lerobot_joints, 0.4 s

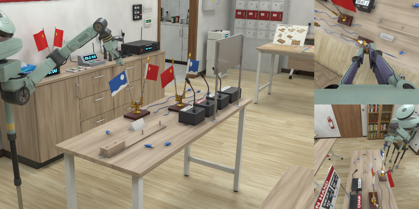R joints -72 111 58 77 90 101 0, 753 293 1160, 43 18 -88, -11 -96 -25, 13. Torso joints 602. Base. Camera 1166 -1951 1625, -8 95 -31, 100 9 1
{"j1.pos": -71.7, "j2.pos": 111.1, "j3.pos": 58.1, "j4.pos": 77.5, "j5.pos": 90.4, "j6.pos": 101.3, "j7.pos": -0.5, "grip.pos": 11, "t1.pos": 601.9, "forward.pos": 0.0, "left.pos": 0.0, "turn_left.pos": 0.0}

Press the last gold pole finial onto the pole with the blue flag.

{"j1.pos": -69.9, "j2.pos": 111.1, "j3.pos": 59.2, "j4.pos": 75.4, "j5.pos": 90.9, "j6.pos": 100.6, "j7.pos": -0.1, "grip.pos": 6, "t1.pos": 601.9, "forward.pos": 0.1, "left.pos": 0.1, "turn_left.pos": 0.0}
